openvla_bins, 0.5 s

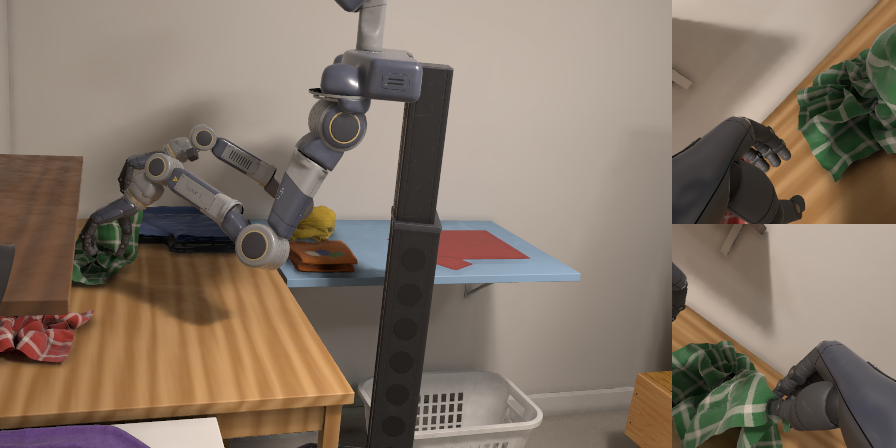R -524 -74 1912, -43 89 13, -84 -35 -41, 0, tips 14 40 125, 20 53 126, 2 50 126, -13 46 122, -28 49 109. L -525 59 1725, -16 95 25, 99 13 11, 42, tips 15 -18 124, 21 -75 125, 4 -75 125, -13 -76 122, -28 -77 109. Base. Camera 1493, 9 -96 -27

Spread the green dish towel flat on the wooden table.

128 128 128 128 128 128 0 128 128 128 128 128 128 128 128 128 128 128 128 128 128 128 99 155 159 129 134 120 113 128 128 128 128 128 128 128 128 128 128 128 128 128 128 128 128 128 128
